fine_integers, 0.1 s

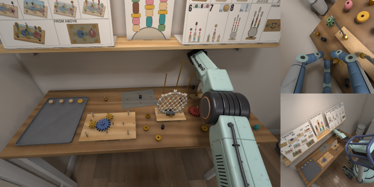R 696 -264 53, 8 -62 -78, -24 75 -61, 21, tips 0 -18 146, 16 9 147, -16 9 146. Base. Head -3 42. Camera 105 206 518, 74 -4 -67, -5 -100 0
69572,-26369,5295,4023,-29312,10286,2056,0,-1837,14643,1614,883,14653,-1582,873,14630,0,0,0,-510,7330

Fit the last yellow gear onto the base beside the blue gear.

69226,-25027,5375,2484,-29862,9985,2092,0,-1844,14642,1638,905,14666,-1609,892,14642,-1,18,0,-512,7330
